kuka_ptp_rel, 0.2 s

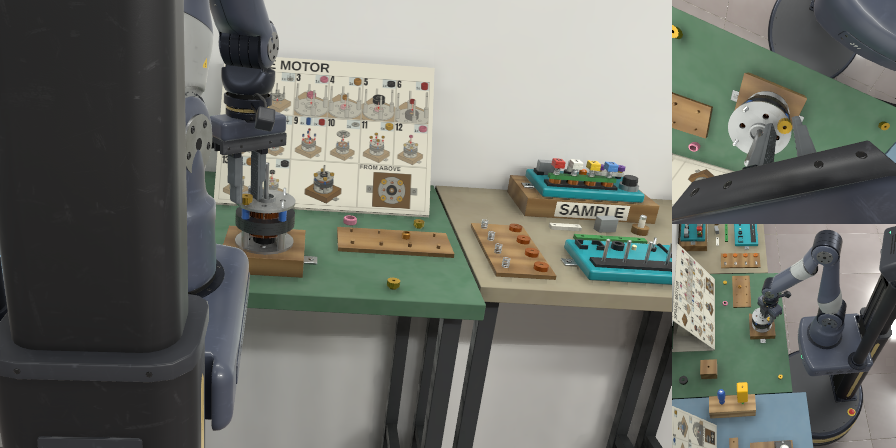R joints 20 18 125 0 37 123, 307 -93 123, 0 0 -100, -60 80 0, 26. Torso joints 521. Base. Camera -681 -148 491, 92 -8 -38, -6 -100 7

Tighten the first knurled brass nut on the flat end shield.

PTP_REL {A1 -0.07, A2 -0.17, A3 0.25, A4 -0.06, A5 -0.18, A6 -22.49}
